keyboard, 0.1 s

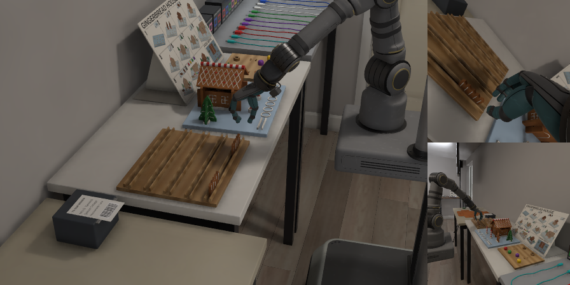R 68 802 1486, 0 100 0, -96 0 27, 19, tips 12 24 104, 18 55 105, 3 55 105. Base. Camera 1734, -1 51 86, 100 2 0

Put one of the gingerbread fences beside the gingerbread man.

> a6 f5 s9
